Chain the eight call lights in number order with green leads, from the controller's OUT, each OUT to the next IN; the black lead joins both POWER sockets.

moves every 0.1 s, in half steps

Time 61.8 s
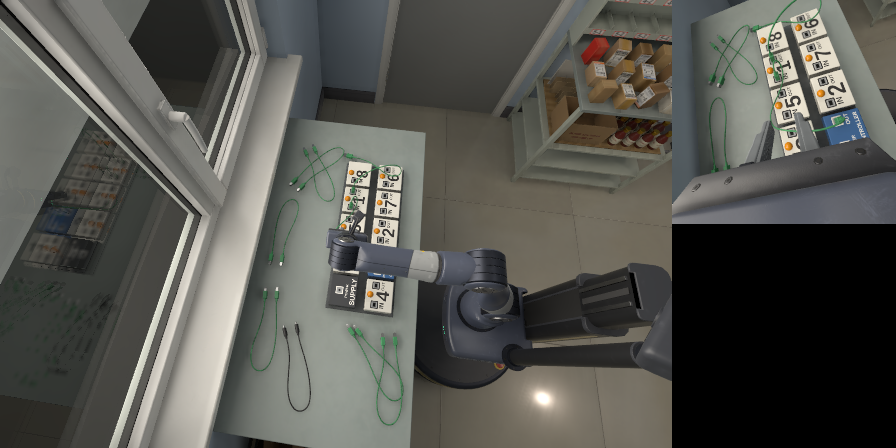C568 R511745340508582557599499487032e590698297

hold
hold
hold
hold
R503498511500500500496
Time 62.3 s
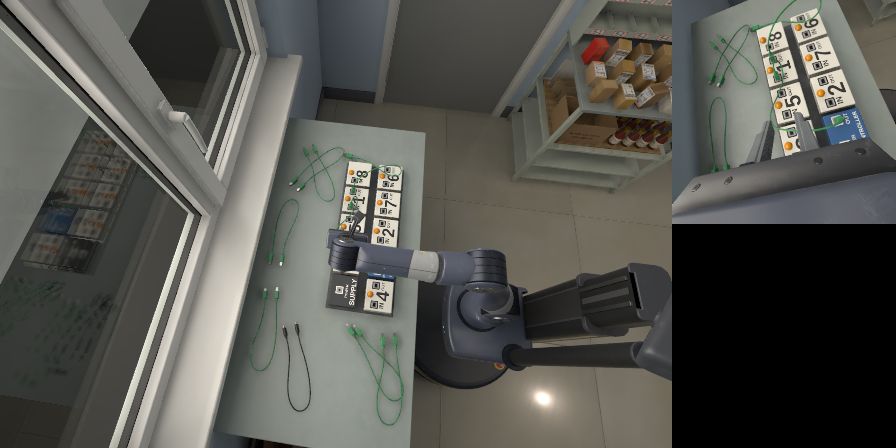C568 R511745340508582557599499487031e590698297

R506498527499502502500
R509500552498508507500
R511500572493514512500
R511500586487526521500
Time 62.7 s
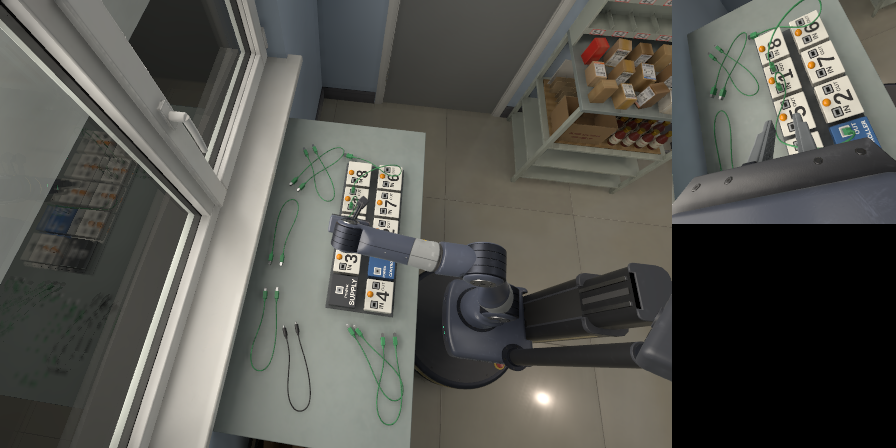C568 R512745352507584553598505479028e591698301

R514500594484538530500
R513500590483542534500
R512498582484542536500
R512500580482544537500
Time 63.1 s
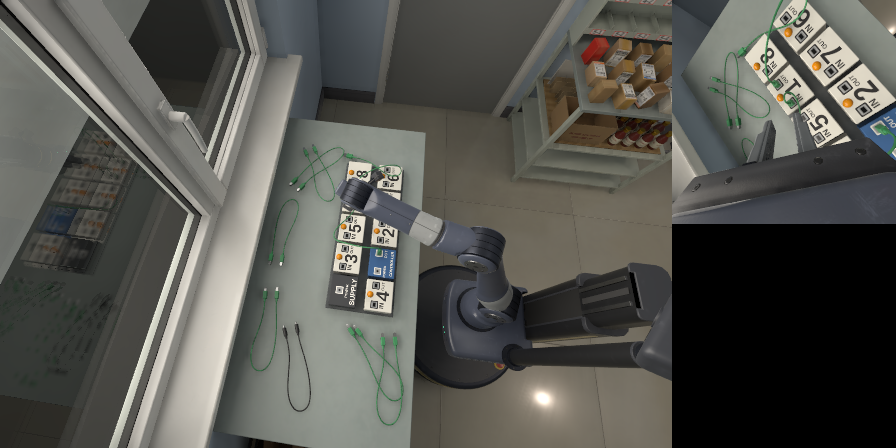C568 R515745372499591540582524447028e591699311

R512500580482544537500
R514500579481544535500
R514502579481544535500
R512502580482544537500
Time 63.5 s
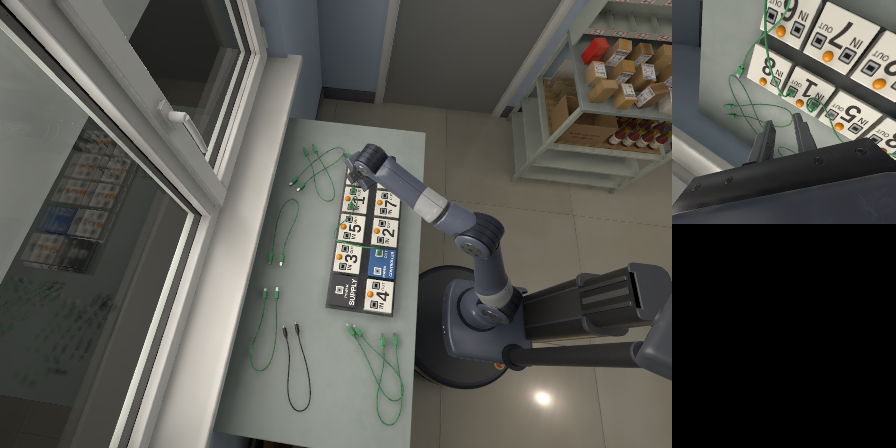C568 R517746389486595529551532420028e593702321

R512502580482544537500
R512502580482544537500
R512502580484544536500
R511504578483542534500
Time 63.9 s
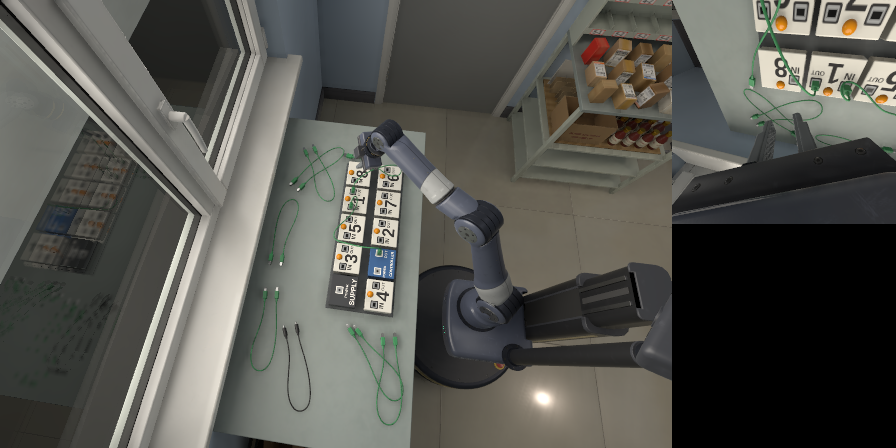C568 R519746406469592524513529405028e595705331

R512506580481544535500
R511510578481542535500
R511514578484544536500
R510532576484544536500
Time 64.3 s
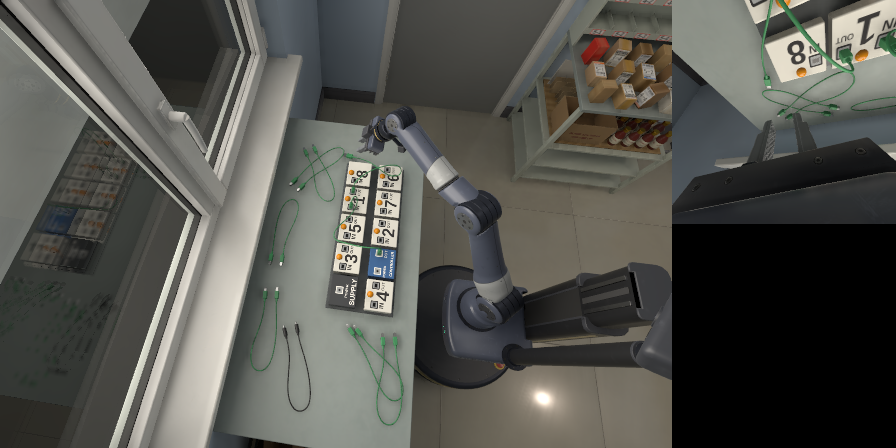C568 R521750424453585524475514404028e598710341

R507554571483540534500
R501584558489530524500
R495602539494518514500
R494602523498508507500
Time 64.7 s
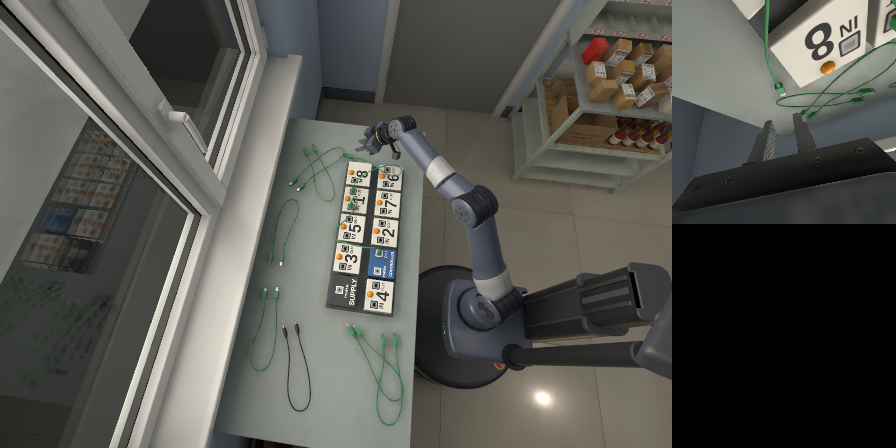C568 R521769435445579527456500410028e599714348

R495582510
R497558503
R498532499500500500500
R499514498
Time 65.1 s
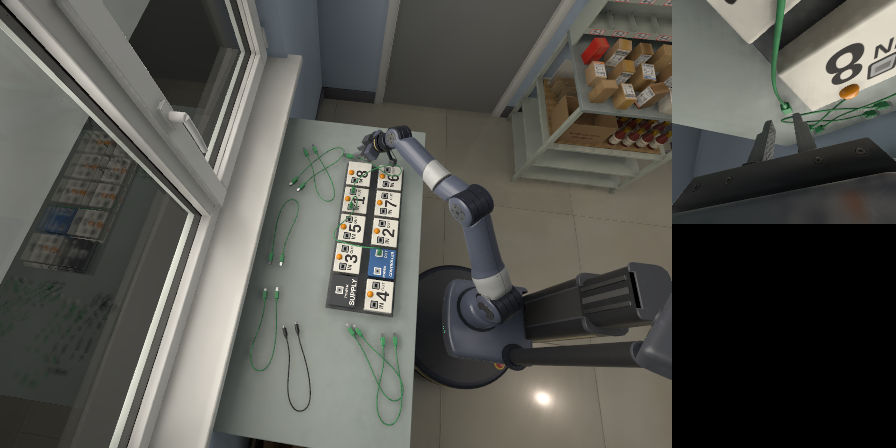C568 R520780436445579527455500411028e597718350

hold
hold
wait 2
R505488496500500500505
R510476493
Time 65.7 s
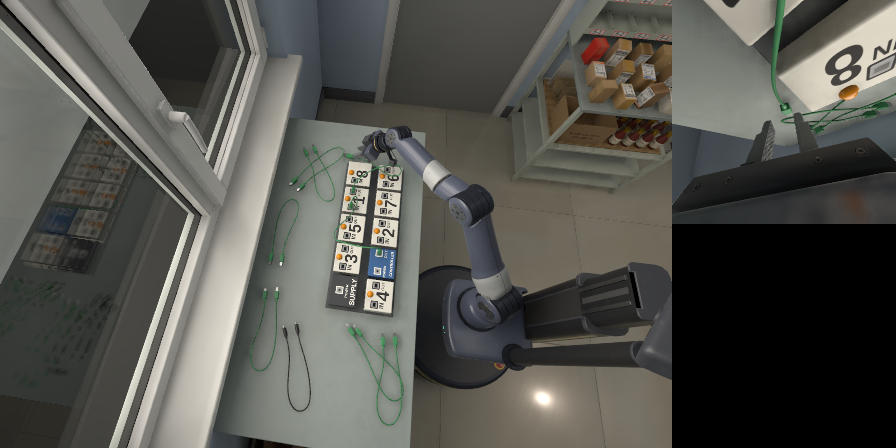C568 R521779436445579527455500410033e598717350

R516456491
R522438489
R522414489500498500500
R518398490498496501500
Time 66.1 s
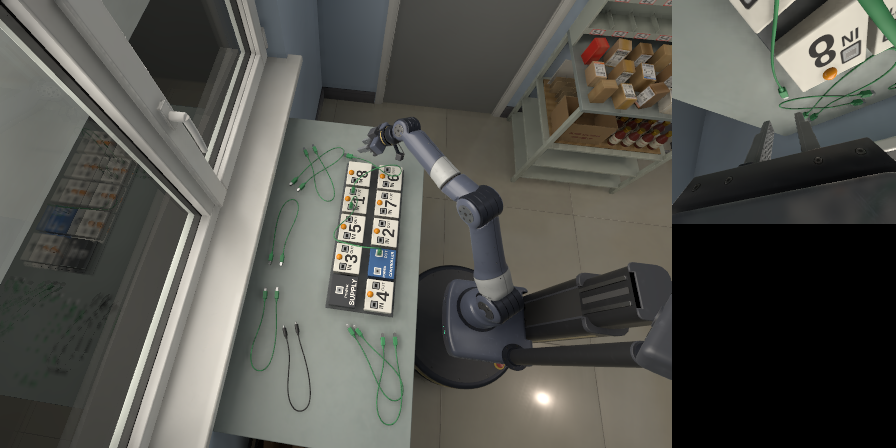C568 R525764434445579527456500410033e601712347

R507394496496494501500
R496412501496494501500
R485484507496494501500
R478554509
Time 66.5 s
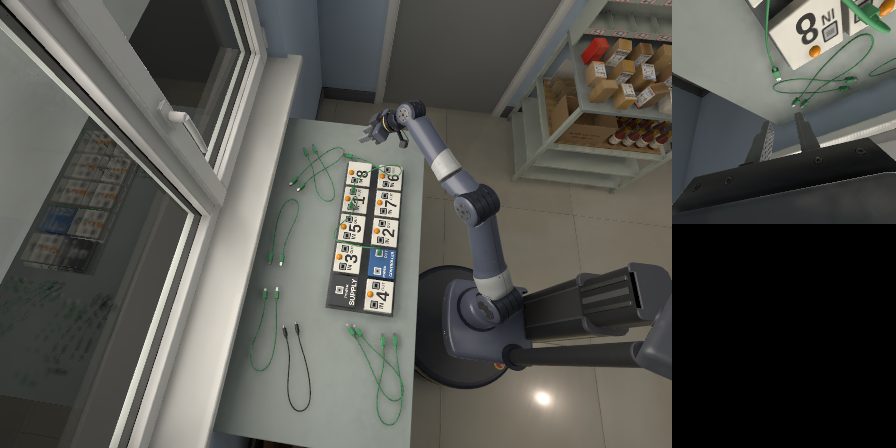C568 R523754435443579522460497408033e600715349

R480598508498496501500
R485604505
R492592502
R494574500
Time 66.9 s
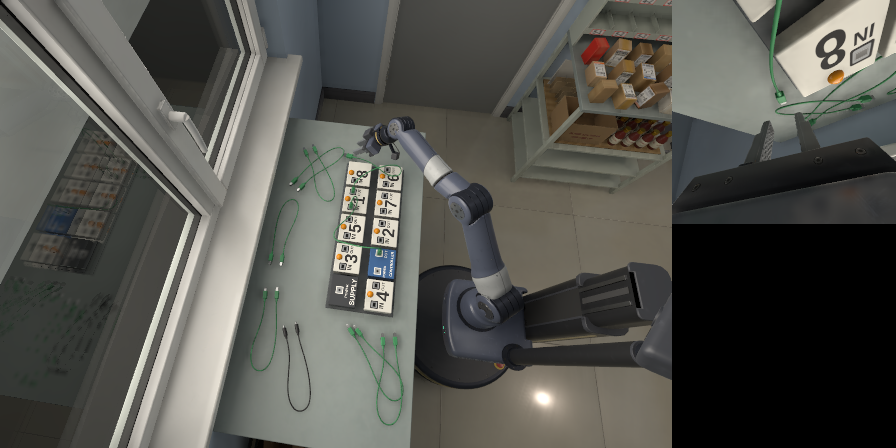C568 R520775436443579521461496408033e598719352

R496548501
R498530501
R499512498
hold
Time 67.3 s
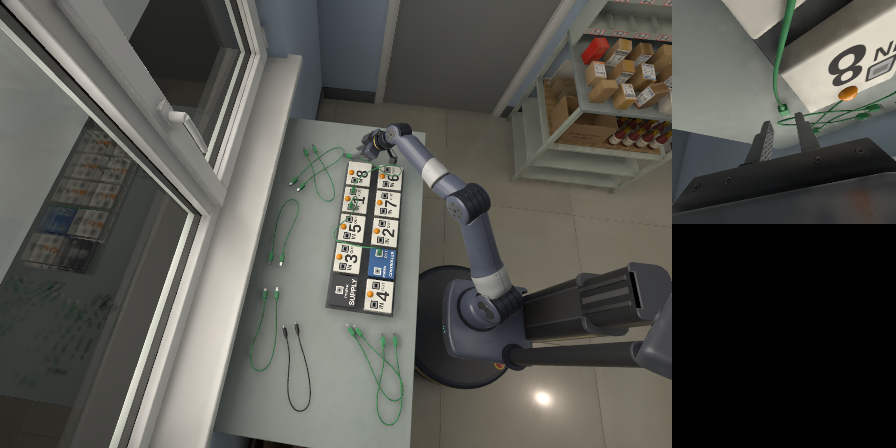C568 R519781436443579521461496408033e597720353

hold
R502498499
hold
R496502501501498498500
R490504501505498494500
R485510505505498494500
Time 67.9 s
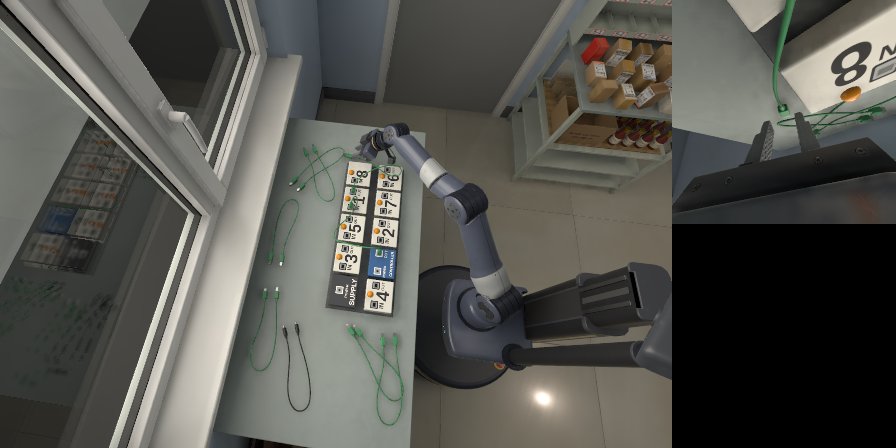C568 R518781437445580522462499407033e596722353

R481516506505498496500
R481520506503500497500
R483522505501500498500
R491520505
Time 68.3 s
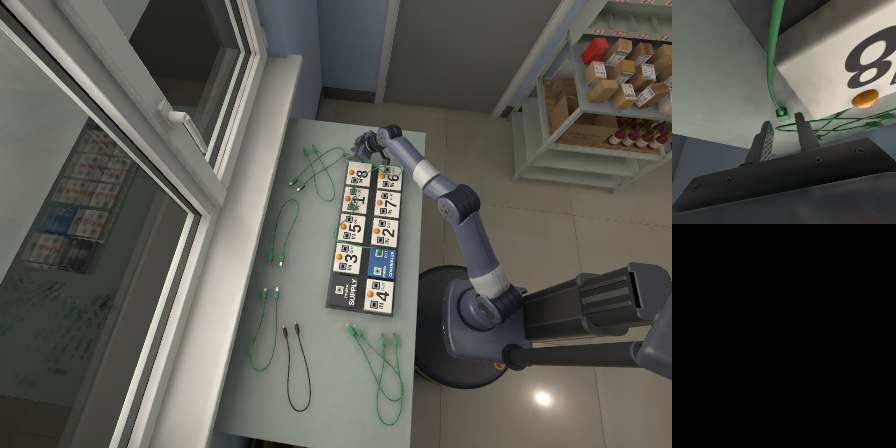C568 R514786438446581523463501407033e593726355

R496518501
R499508498
R501504498
hold
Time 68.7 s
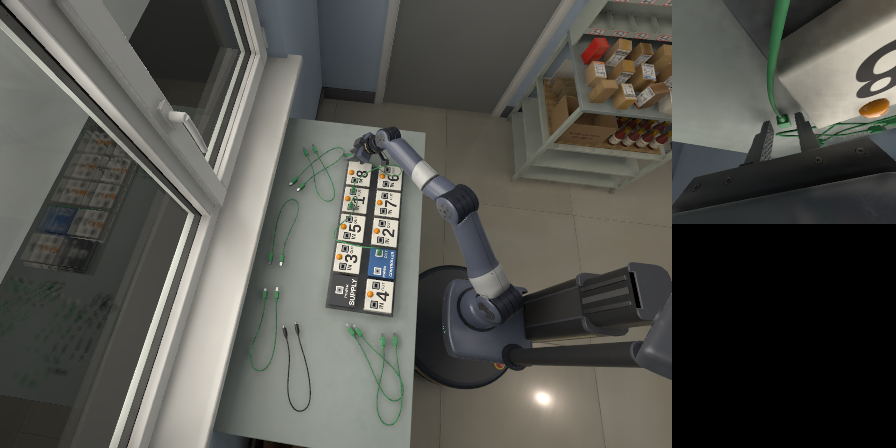C568 R513789438446581523463501407033e592727356

hold
R502498499500500500467
hold
hold
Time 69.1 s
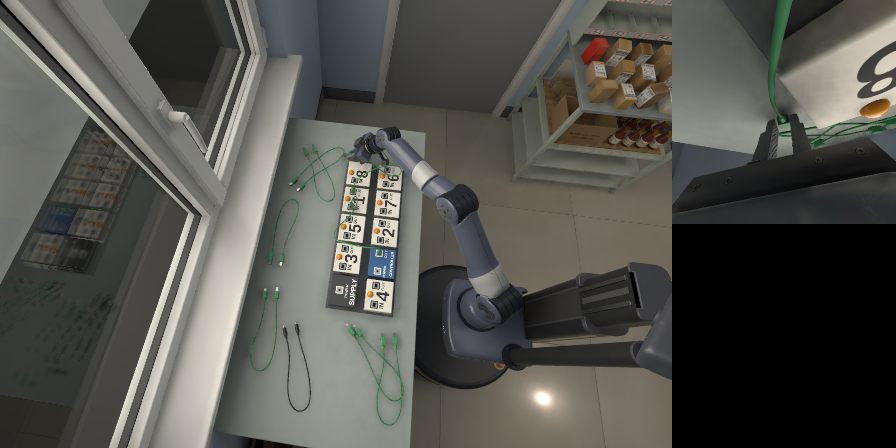C568 R514789438446581523463501407016e592728356

hold
hold
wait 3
R501486498
R501472496
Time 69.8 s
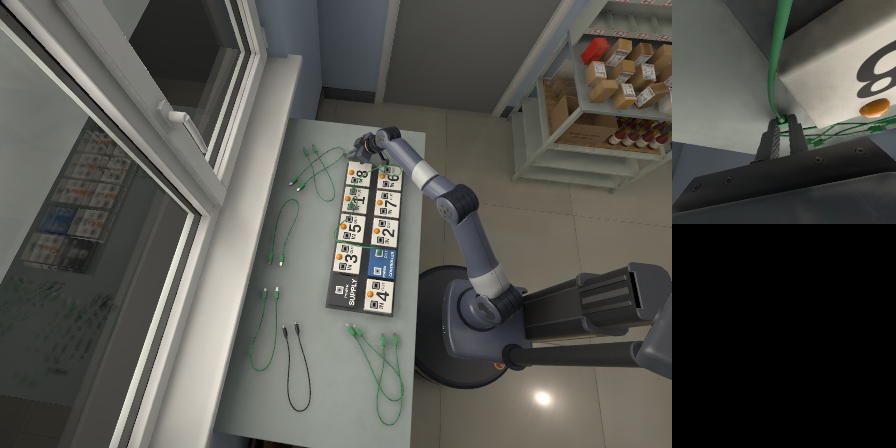C568 R514788438446581523463501407015e592727356

R503446489502498499500
R505426482506492498500
R511410467513478496500
R514412456523462493500
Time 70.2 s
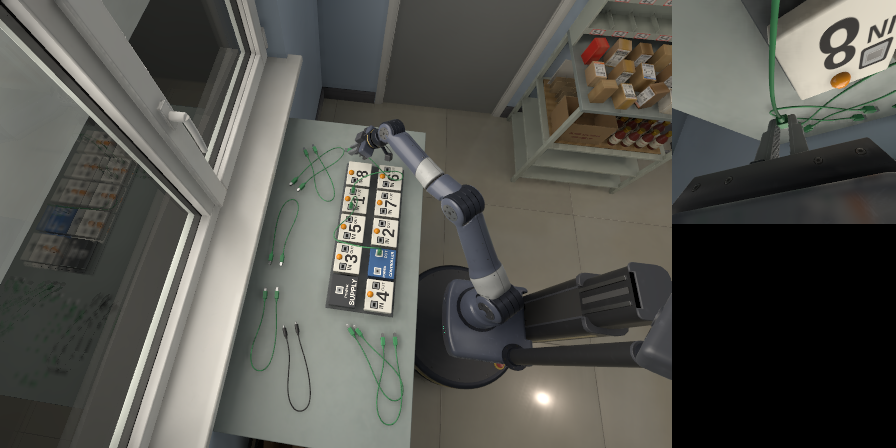C568 R515774435446581523470506405015e594721352

R513422452529452491500
R514442456528450489500
R514454458530450489500
R514460456531452491500
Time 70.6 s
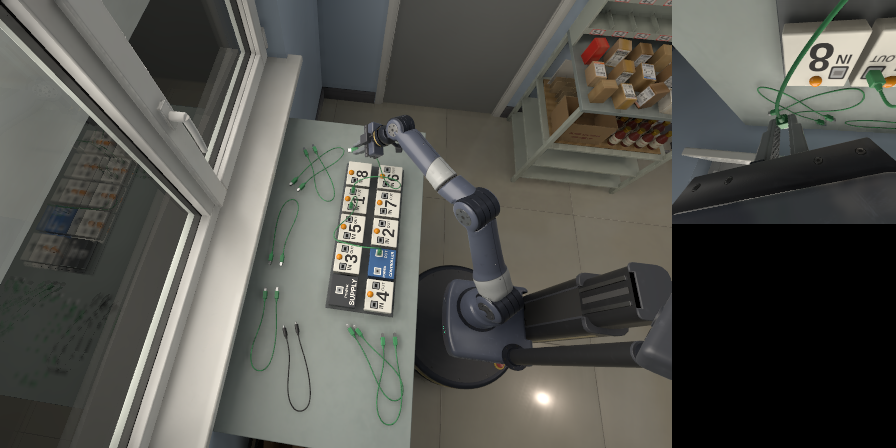C568 R518760425444580520507529405015e599711344

R513464452531452493500
R515468452533450490500
R516472449533450490500
R515476447533450492500
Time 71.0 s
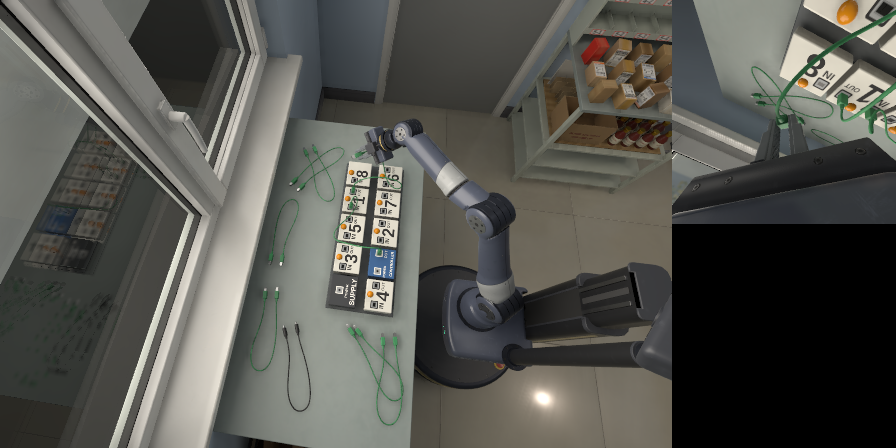C568 R521753415442579518543549424015e604703335

R517480447533450492500
R517482445533450490500
R517484445533452492500
R516488443533450492500
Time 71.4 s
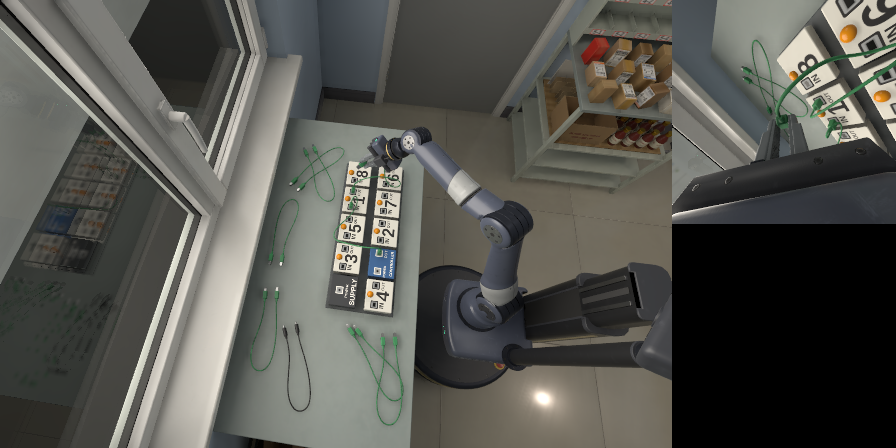C568 R524749403440578516568561459015e609696326

R516490443533452492500
R518490442535452492500
R518492442536450493500
R516494443536450493500
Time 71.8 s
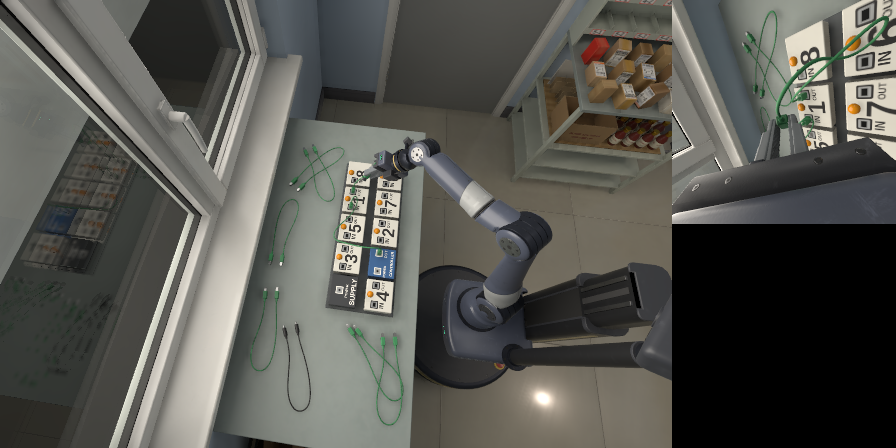C568 R528748390438578514579562503015e615692316

R516498443534452494500
R518498442534454494500
R518498442536452493500
R518500442538452493500
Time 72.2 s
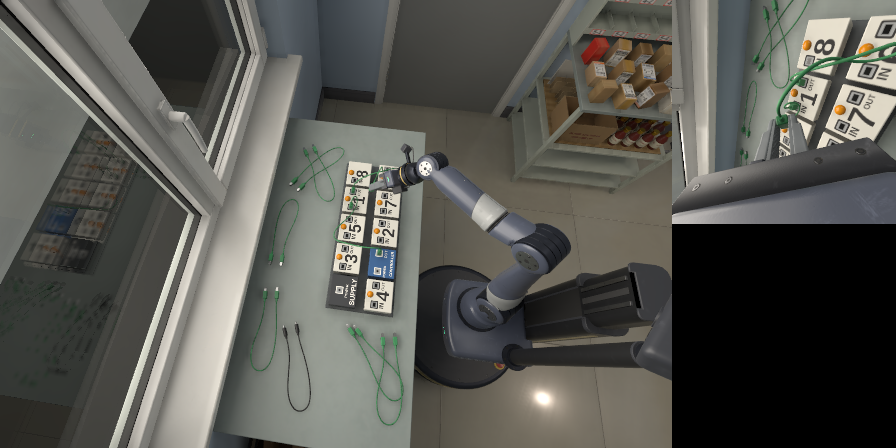C568 R531747378437577512572552546015e622688307

R517502445536452493500
R516502443536452493500
R518502442536452493500
R518506442536454493500
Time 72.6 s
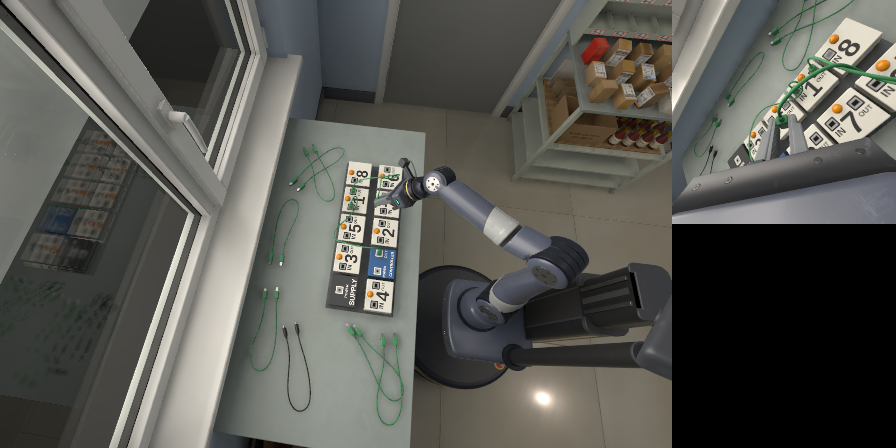C568 R535748366437577510551532580015e628687299

R519512438536452495500
R519522432536452495500
R520550433532460495500
R518580440524468497500
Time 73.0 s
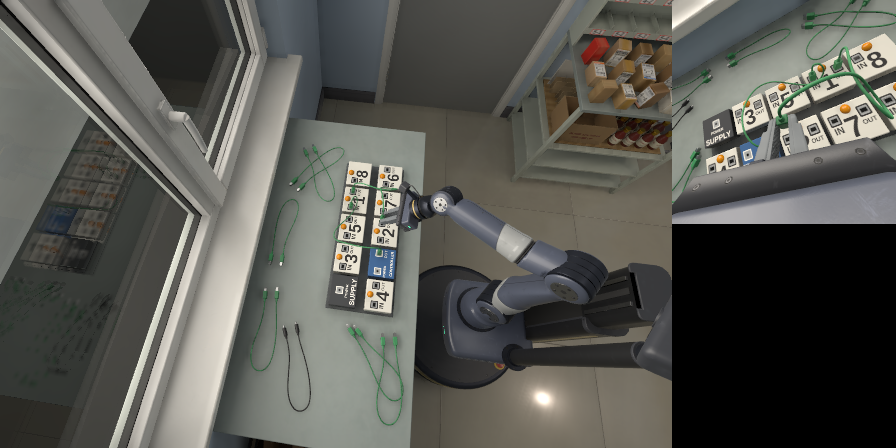C568 R539754351436577509522506597015e636686291

R511590461514482498500
R505582482506494498500
R503560495
R502536499
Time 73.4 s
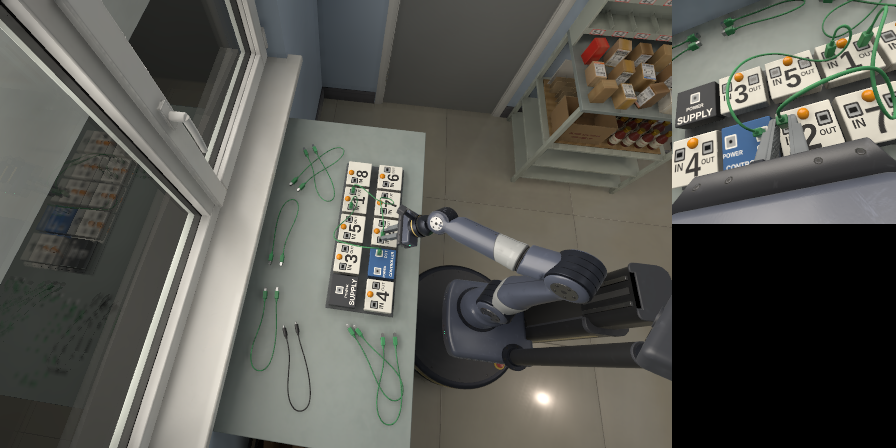C568 R541771346436577509513500599015e634686292

R502516499
R500504500
hold
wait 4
R499500502
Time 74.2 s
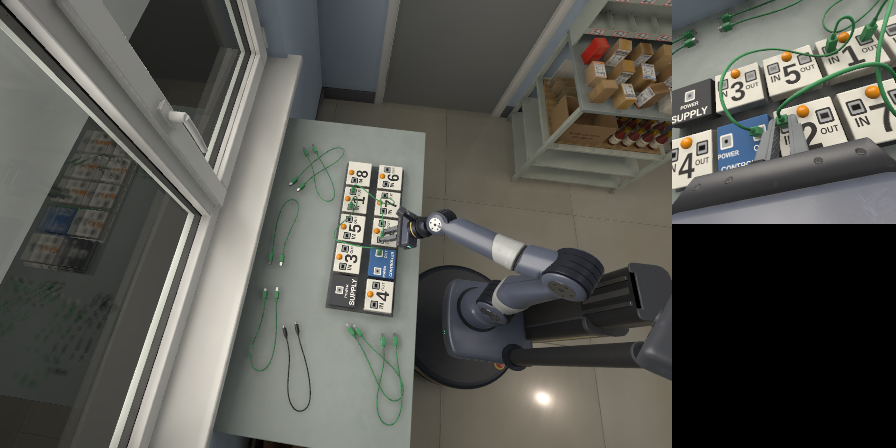C568 R541773346436577509513500599015e633686293

hold
hold
hold
R499502498499500502500
R499506498500500506500
